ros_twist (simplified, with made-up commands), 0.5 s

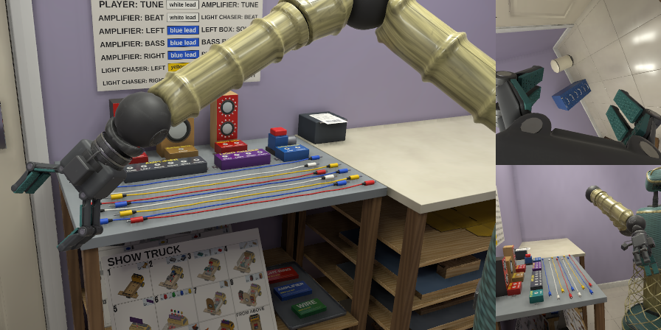R 818 277 123, 51 49 -70, -80 -1 -59, 112. Base. Camera 131 739 503, 51 -79 -34, -83 -55 3

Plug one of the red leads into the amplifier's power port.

twist: {linear: {x: 0.196, y: -0.175, z: 0.056}, angular: {x: 0.70, y: 0.13, z: -0.37}}
gripper: {position: 0.112}
cmd_vel: {linear: {x: 0.000, y: 0.000}, angular: {z: 0.000}}
